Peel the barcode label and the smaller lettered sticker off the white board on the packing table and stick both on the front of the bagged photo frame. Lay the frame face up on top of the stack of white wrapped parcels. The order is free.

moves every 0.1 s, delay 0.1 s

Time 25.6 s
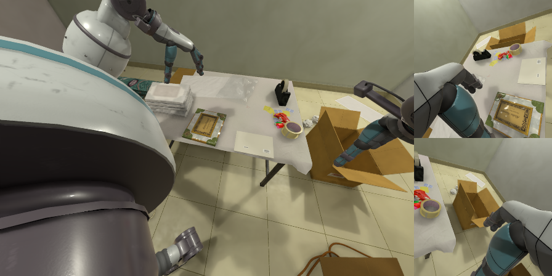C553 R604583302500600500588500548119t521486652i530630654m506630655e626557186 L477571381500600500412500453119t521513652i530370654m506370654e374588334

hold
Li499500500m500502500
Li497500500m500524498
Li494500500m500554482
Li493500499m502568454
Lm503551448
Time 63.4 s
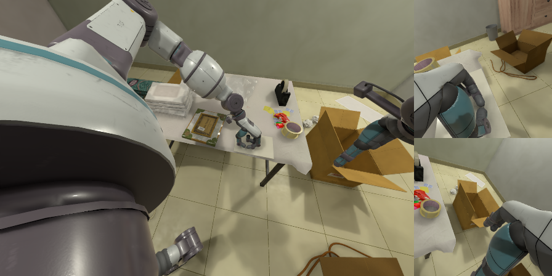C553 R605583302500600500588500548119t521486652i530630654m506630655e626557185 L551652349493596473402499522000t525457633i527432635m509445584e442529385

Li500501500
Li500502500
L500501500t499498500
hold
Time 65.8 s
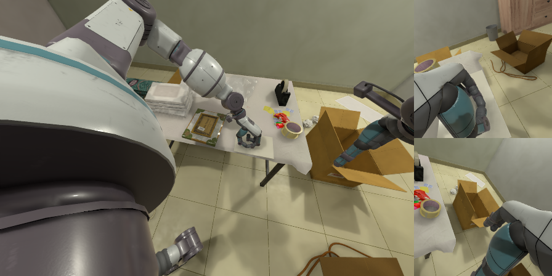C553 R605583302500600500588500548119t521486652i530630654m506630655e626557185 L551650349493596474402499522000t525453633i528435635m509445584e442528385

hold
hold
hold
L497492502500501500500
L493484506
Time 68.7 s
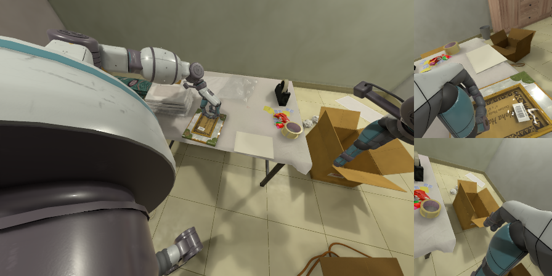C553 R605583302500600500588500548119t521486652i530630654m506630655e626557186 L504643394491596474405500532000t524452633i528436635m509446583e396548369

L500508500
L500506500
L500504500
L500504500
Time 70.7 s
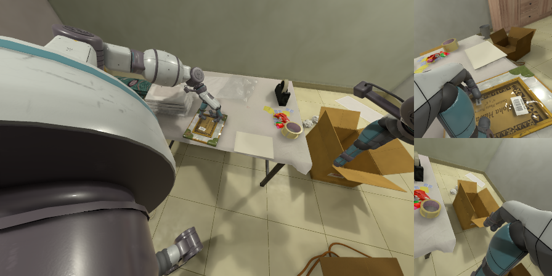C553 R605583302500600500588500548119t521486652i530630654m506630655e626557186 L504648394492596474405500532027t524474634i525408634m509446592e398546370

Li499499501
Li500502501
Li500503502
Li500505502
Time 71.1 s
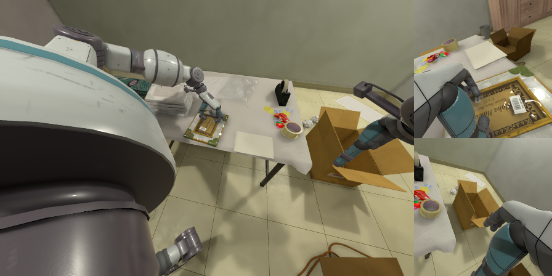C553 R605583302500600500588500548119t521486652i530630654m506630655e626557186 L504648394492596474405501532026t524471633i524404634m509446592e398546370

Lt500499501i500506502
Li500505501
Li500504501
Li500503500
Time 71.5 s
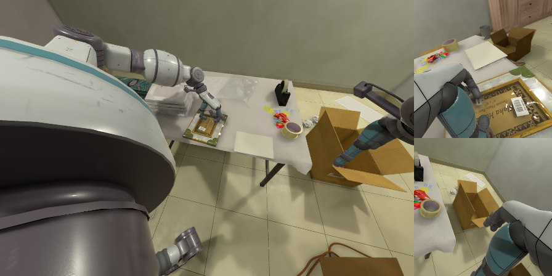C553 R605583302500600500588500548119t521486652i530630654m506630655e626557186 L504647394492596474405501532022t524471633i525411635m509446592e398546370

hold
Li500502500
hold
hold
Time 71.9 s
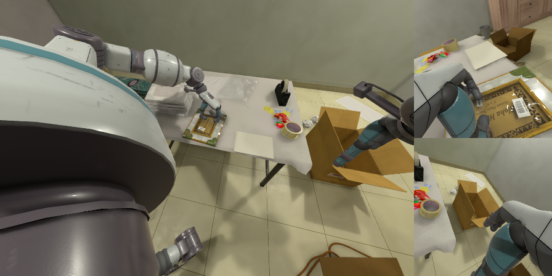C553 R605583302500600500588500548119t521486652i530630654m506630655e626557186 L504647394492596474405501532020t524470634i525413635m509446592e398546370

hold
Li499500501
Li499499501
hold
hold
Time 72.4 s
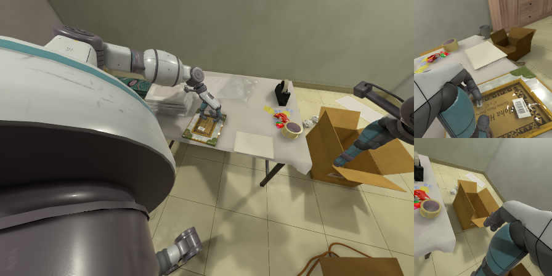C553 R605583302500600500588500548119t521486652i530630654m506630655e626557186 L504647394492596474405501532020t524470634i525414635m509446592e398546370

hold
Li499498501
L499501500
L499500500
L500499500
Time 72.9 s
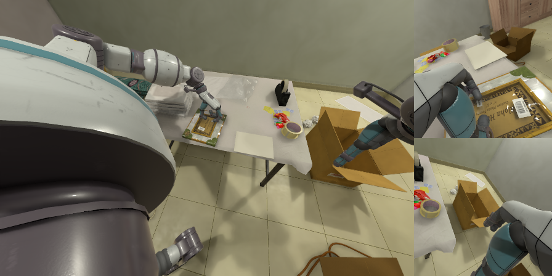C553 R605583302500600500588500548119t521486652i530630654m506630655e626557186 L504647394492596474405501532020t524470634i525414635m509446592e398547370

L500498500
L500497500
L500496500i500499500
L500496500i500500499
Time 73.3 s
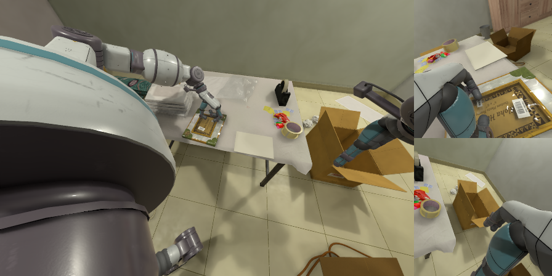C553 R605583302500600500588500548119t521486652i530630654m506630655e626557185 L504647394491596474405500532021t524470634i525412636m509446592e397547370

L500497500
hold
hold
hold
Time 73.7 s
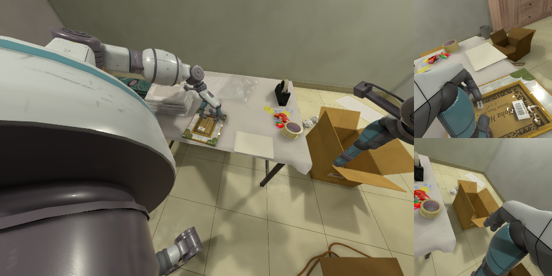C553 R605583302500600500588500548119t521486652i530630654m506630655e626557185 L504645394491596474405500532021t524470634i525412635m509446592e397547369

L503500499
L505500498i500501500
L507500498
L506500498
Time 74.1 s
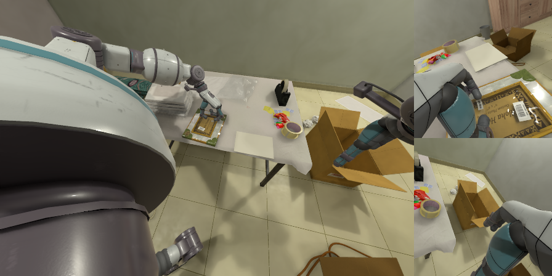C553 R605583302500600500588500548119t521486652i530630654m506630655e626557185 L505645394491596474405500532021t524470634i525412635m509446592e398547370

L507499498
L506499498
hold
L501500499
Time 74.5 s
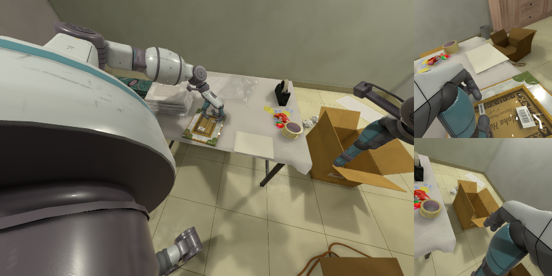C553 R605583302500600500588500548119t521486652i530630654m506630655e626557185 L508645393491596474405500532020t524470634i525413635m509446592e400545371

hold
hold
L501501500t500499500i500502500
L502502499t500495500i501505500
L502502499
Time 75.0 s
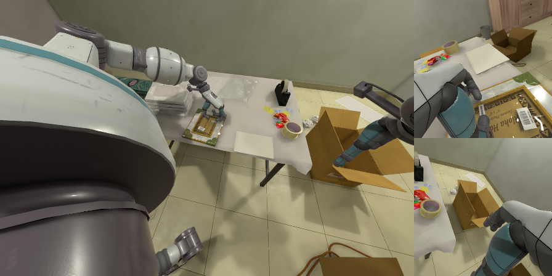C553 R605583302500600500588500548119t521486652i530630654m506630655e626557185 L508645393491596474405500532020t524470634i525413635m509446592e400545371

L502501499i501505500
L502500500i500505500
Lt500499499i500505500
L501500500t500498499i500505500
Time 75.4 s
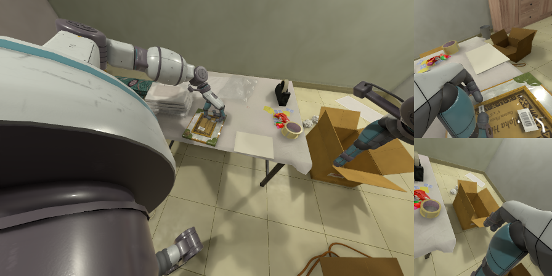C553 R605583302500600500588500548119t521486652i530630654m506630655e626557185 L509646392491596474405500532012t524465634i526420635m509446592e401544372

Lt500497500i501505500
L500501500t500497500i501505500
L500502500t500497500i501505500
L500503500t500497500
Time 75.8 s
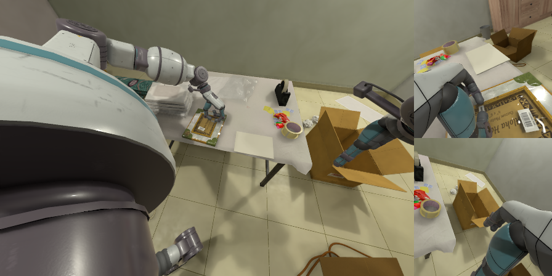C553 R605583302500600500588500548119t521486652i530630654m506630655e626557185 L509646392491596474405500532006t524463633i527426635m509446592e402544372

L500504500t500496500i500502500
L500505500t500496500
L500505500t500495500
Lt500495500
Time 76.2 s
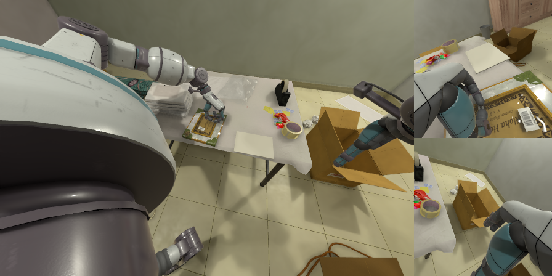C553 R605583302500600500588500548119t521486652i530630654m506630655e626557185 L509648392491596474405500532001t524458633i527429635m509446592e403543373

Lt500499499i500502499
Lt500498498i500504498m500500497
Lt500497498i501505498m500501496
hold
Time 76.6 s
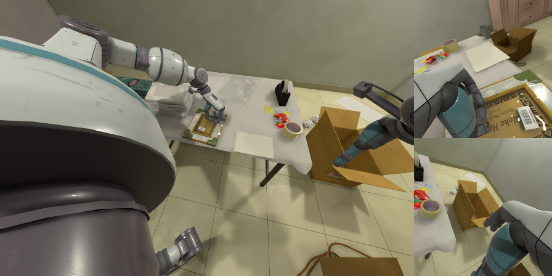C553 R605583302500600500588500548119t521486652i530630654m506630655e626557185 L509648392491596474405500532000t524455632i527431634m509446591e403543373

L500501500t500502502i500497502m500500503
L500503500t500501502i499496502m500500503
L500504500m500499504
L500504500i499498501
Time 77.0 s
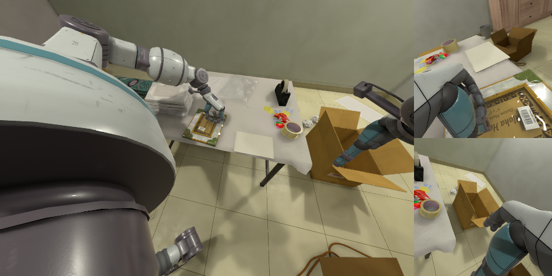C553 R605583302500600500588500548119t521486652i530630654m506630655e626557186 L509648393491596474405500532000t525454632i528431635m509446592e404542374

hold
Lt499501502
Li500498501
hold
Lt499502502i500497501
Li499497501
L500499501500500500500t498502503
L501493504502501499500
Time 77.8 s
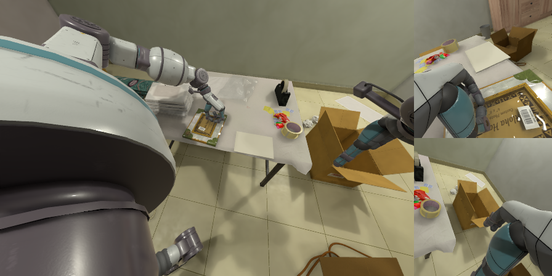C553 R605583302500600500588500548119t521486652i530630654m506630655e626557186 L509648393491596474405500532000t525453632i527429635m509446593e404542374

L501488510504501498500i500500501
L500488525508501497500t500500499i500501500
L499491540510500496500t501501498i500500499
L499495551511500495500t501504498i500496499
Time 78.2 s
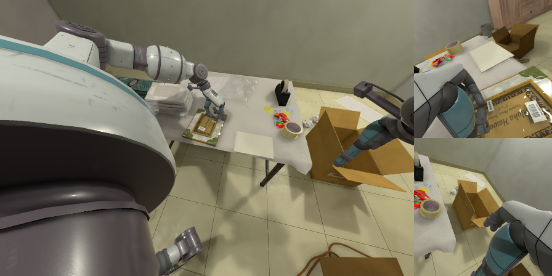C553 R605583302500600500588500548119t521486652i530630654m506630655e626557186 L510644400494598482406501533000t523455634i527428636m509446593e401545372

L498500552511501495500t501508499i499493499
L498505545511501497500t500511501i499490500
L499510534509501498500t500512502i498489500
L499517518
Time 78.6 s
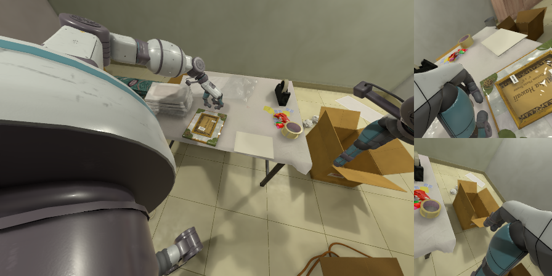C553 R605583302500600500588500548119t521486652i530630654m506630655e626557185 L509645420500600497406501534011t524464634i526420635m509446593e405541374

L498523503502500499500t500504499
L494519489501499500500i500499500
L491510481500498500500
L490502477500497499500e464526482
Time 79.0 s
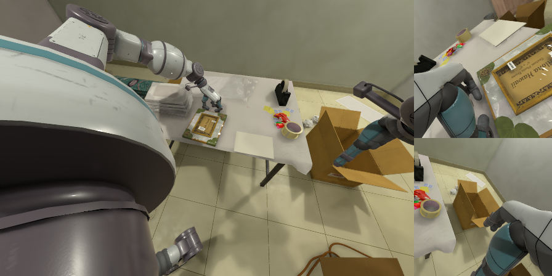C553 R604583302500600500588500548119t521486652i530630654m506630655e625557185 L507652421501600499406501534019t524470633i525414635m509446593e409538376

L490501476e466528480
L489501476500498500500e469525480
L491500476500498500500
L489500476500498500500
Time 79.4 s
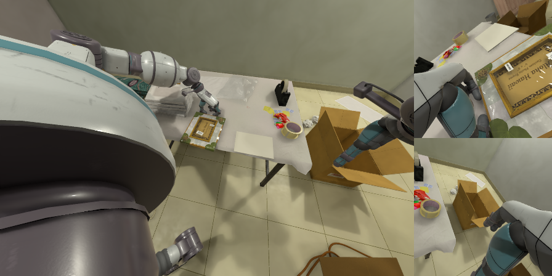C553 R605583302500600500588500548119t521486652i530630654m506630655e626557185 L503653411502600499405502531019t524470633i525414635m509446593e396549369

L489499477500498500500
L490499479500498500500
L492500483500498500500
L495500490
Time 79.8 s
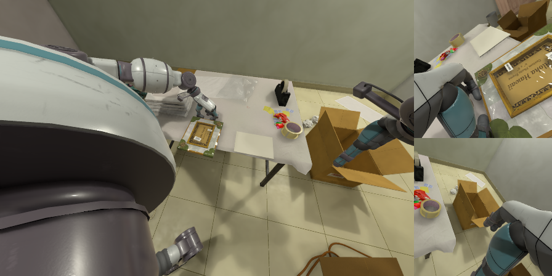C553 R605583302500600500588500548119t521486652i530630654m506630655e626557185 L499653402501600500404501528019t524470633i525414635m509446593e386555361

hold
L501497503
L502494507
L502494506
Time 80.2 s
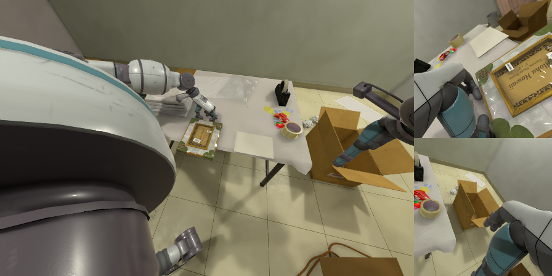C553 R605583302500600500588500548119t521486652i530630654m506630655e626557185 L499652401502600500404502527019t524470633i525414635m509446593e383556359

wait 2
L500500500
hold
R500496500e501493499 L500497500e499504498
R500490500e501482498 L500491500e497511493
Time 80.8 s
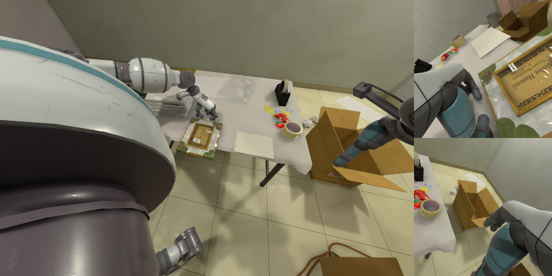C553 R605583302500600500588500548119t521486652i530630654m506630655e626557185 L499651402502600500404502527019t524470633i525414635m509446593e384556359

R500483500e500472497 L501484500e496513490
R499478500e499468497 L501478500e497510489
R499473500e499465497 L501474500e498506490
R500472500e499466497 L501474500e498503491
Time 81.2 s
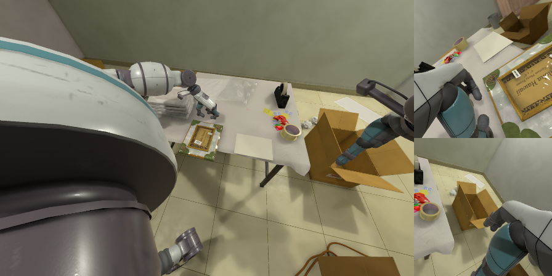C553 R606582303500600500588499548119t521486652i530630654m506630655e627553185 L501649403502600500404502527019t524470633i525414635m509446593e384567356

R501477500e498472497 L501478499500500500500e499499493
R500479500500500500500e498473497 L500479500e500496494
R500478500e498472497 L501478500e500493495
R500477500e498472497 L500478500e501493496
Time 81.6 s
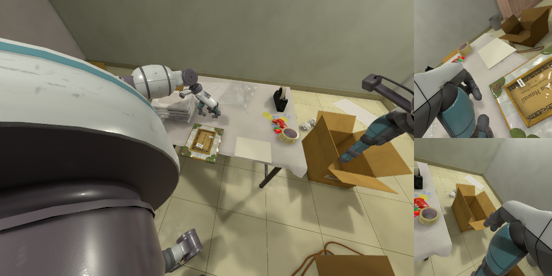C553 R608580304501600501588499548119t521486652i530630654m506630655e628549185 L503648404502600500404502527019t524470633i525414635m509446593e385576354

R500480500e498475498 L500479500e501492496
R501480500e498475498 L500479500e501492496
R500481500e498476497 L501480500e501492496
R500480500e498475497 L500480500e502491496
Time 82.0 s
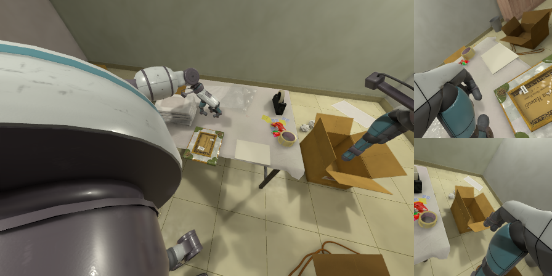C553 R610580305501600501588499548119t521486652i530630654m506630655e629547186 L505648405502600500404502527019t524470633i525414635m509446593e388581353

R500478500e497473497 L500479500e502490496
R500476500e497471497 L500477500e502490496
R500478500e497472497 L500479500e502490496
R500480500e497473497 L500480500e503491496
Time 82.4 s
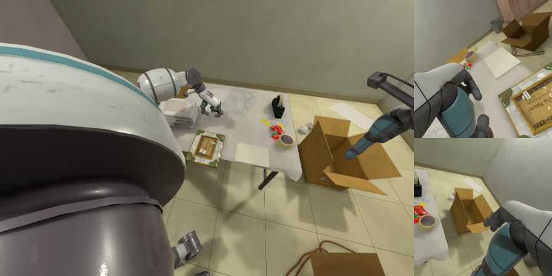C553 R612581306500600501588499548119t521486652i530630654m506630655e630545186 L507648406502600500404502527019t524470633i525414635m509446593e391587353

R500483500e496474497 L500482499e503492495
R500488500e496476496 L500487499e504493494
R500494499e497484497 L499494499e504498494
R500500500 L498500499499500501500e503503496
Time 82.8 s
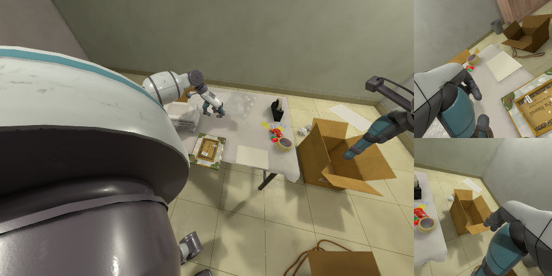C553 R615584308501600500588499548119t521486652i530630654m506630655e632544186 L510652408502600500404502527019t524470633i525414635m509446593e395594352

R500503500
hold
hold
hold
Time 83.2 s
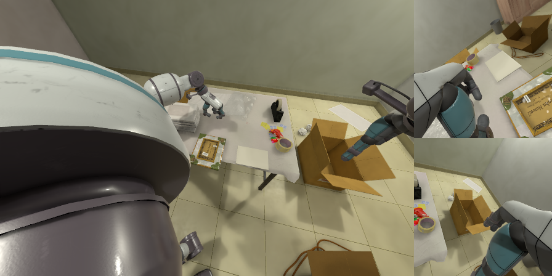C553 R615586308500600500588499548119t521486652i530630654m506630655e631544186 L509653408501600499404501527019t524470633i525414635m509446593e396596351

Lt500500501i500499501
Lt501505508i499492510m499499509
Lt501518518i500477519m498493532
Lt500532519i502464517m497462555
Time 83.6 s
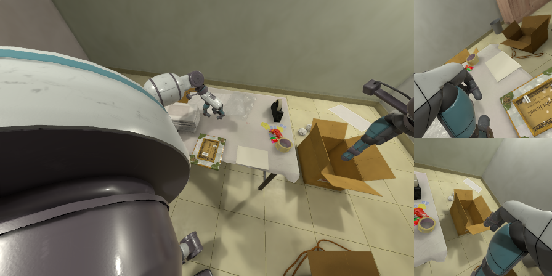C553 R615586308500600501588499548119t521486652i530630654m506630655e632544186 L510653408501600499404501527021t524471635i525412638m509446595e396595351

Lt498536511i504468507m498436550
Lt498526502i505483500m499440529
Lt498513499i504493498m501463507
Lt498506499m500480500
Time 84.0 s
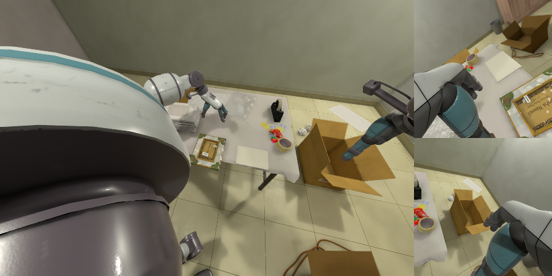C553 R615585308500600501588499548119t521486652i530630654m506630655e632544186 L510653408501600499404501527109t523510653i528376655m506384655e396595351

hold
hold
L497501496502502500500t500496501i500501500m500506500
L494502491505504500500t500493501i500505500m500511500
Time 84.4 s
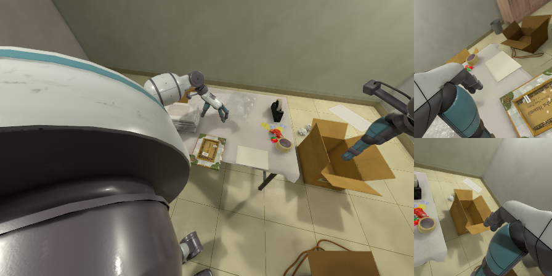C553 R615585308500600501588499548119t521486652i530630654m506630655e632544186 L509653408501600500404501528119t521513652i530373655m506371654e396595351

L488505482508507501500t500490501i500507500m500512500
L483508475510510502500t500489500i500506498m500511500
L479510471512513502500t500489500i500503498m500510500
L478510469514514502500t500489500i500504499m500511500
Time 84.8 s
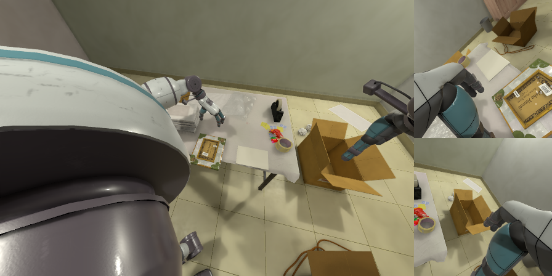C553 R615585308500600501588499548119t521486652i530630654m506630655e632544186 L504656400500599512408496539096t522501653i530384655m506385654e390596346

L478511468514514502500t500489500i500506500m500511500
L478511468514514502500t500489500i500510500m500512500
L478511468513514502500t500489500i500511500m500512500
L477511468513513503500t500490500i500511500m500510500
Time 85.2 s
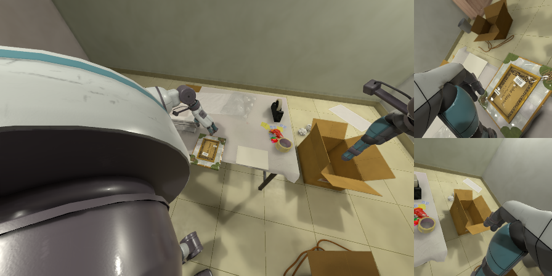C553 R615585308500600501588499548119t521486652i530630654m506630655e632544186 L495660387502595532418484554072t521488653i530392655m506399654e379596334

L477512468514513503500t500490500i500511500m500505500
L477511469514514502500i500511500m500503500
L477511469514514502500i500504500m500503500
L477512469513514503500t500502500m500501500
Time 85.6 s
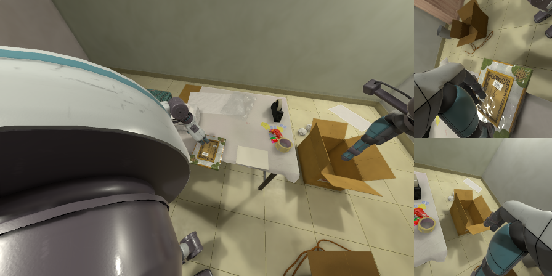C553 R615585308500600501588499548119t521486652i530630654m506630655e632544186 L486665375508587549430469565051t521478653i530405655m506407654e368594320

L477513468513514503500t500499500i500502500
L477512469514514502500t500494499i500506499m500502499
L478512470514513502500t501484497i500512498m500505499e479488459
L479512473514513502500t499500500i500501500m500500501e483488462
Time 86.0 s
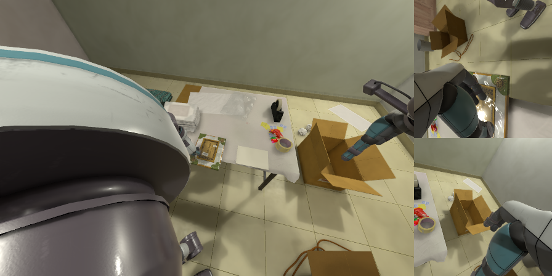C553 R615585308500600501588499548119t521486652i530630654m506630655e632544186 L477669362517575564445453570045t522475653i530409654m506409654e359589305

L483511479514514502500t500504501i500497501m500498501e487488469
L487510485514514502500
L489509488513514503500
L489509488513514503500
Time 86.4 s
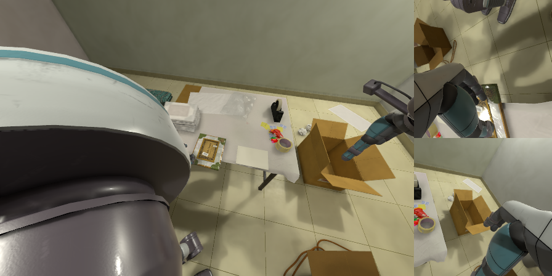C553 R615585308500600501588499548119t521486652i530630654m506630655e632544186 L471674355528562573460438568046t521475653i530408655m506408655e353584291

L489509487514514502500t500501500
L489510488514514502500
L489510488514513502500
L489511489514513502500e495494477
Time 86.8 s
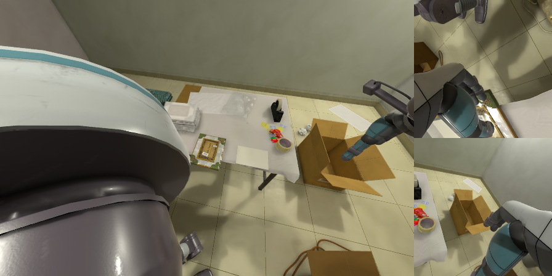C553 R615585308500600501588499548119t521486652i530630654m506630655e632544186 L467677350542548577476424560047t521476653i530408655m506408655e350579284

L490511491514514502500e496495480
L491512493513514502500e498497484
L493514494513514502500e499500486
L495514496514514502500e501504487
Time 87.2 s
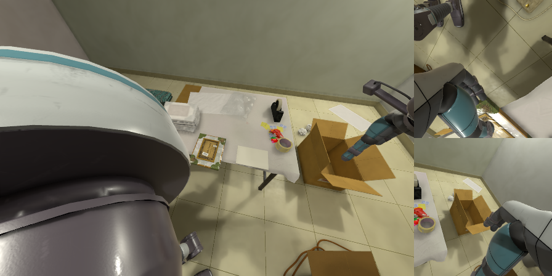C553 R615586308500600500588499548119t521486652i530630654m506630655e632544186 L464680347554535576487414549047t521476653i530408655m506408655e348577275

L496516498514514502500e502507490
L498516500514514502500e503509493
L499518500514513502500e504511495
L499518501514513502500e505513495
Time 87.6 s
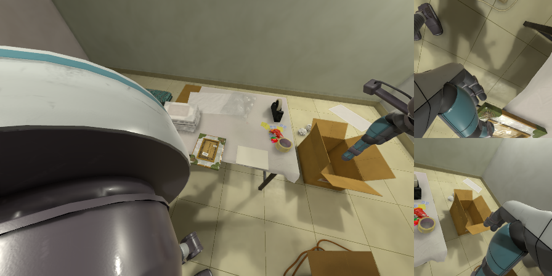C553 R615585308500600501588499548119t521486652i530630654m506630655e632544186 L463686346568522570498405532048t521476653i530408655m506408655e349579271

L499518502513513503500e505513496
L499517503512513502500e505513497
L500513502510511502500e505511497
L499510500508508501500e504509497
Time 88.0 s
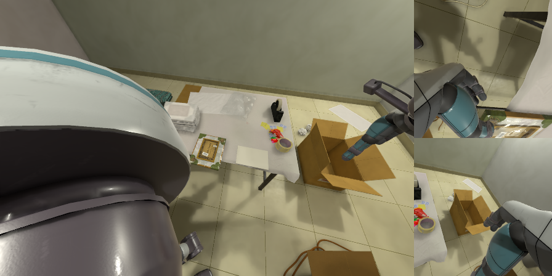C553 R615585308500600501588499548119t521486652i530630654m506630655e632543186 L463694346581510557506401510048t521476653i530408655m506408655e351585269

L500505500504504501500
hold
hold
hold
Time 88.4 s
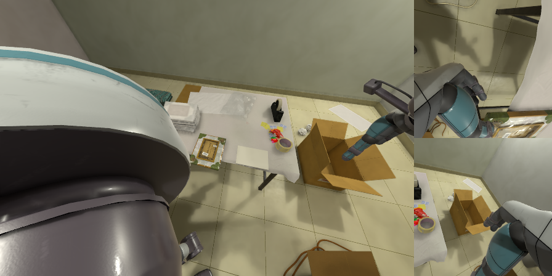C553 R615585308501600501588499548119t521486652i530630654m506630655e632543186 L463695346584508553507400504048t521476653i530408655m506408655e352587269

L506500503502500498500
L512501507503500495500
L518502511505499492500
L521503514505499491500t500498500i500503500m500502500
